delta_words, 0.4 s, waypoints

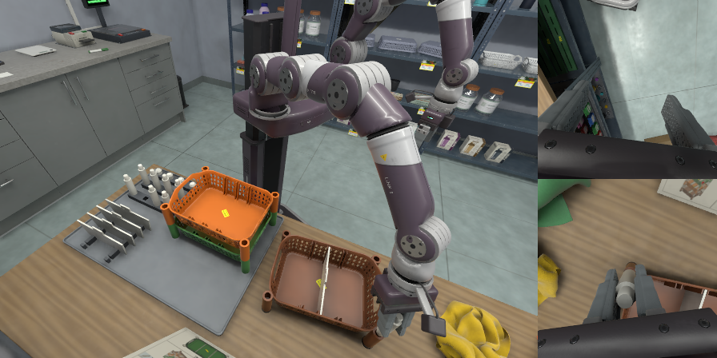R 273 537 152, 3 95 -31, -100 0 -9, 22. L 520 428 662, 0 100 0, 74 0 67, 94. Base. Camera 680, 3 68 73, 100 -5 0

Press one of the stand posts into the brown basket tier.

R down 11 tipaway 0 close 22 L right 0 tipaway 0 B500500500
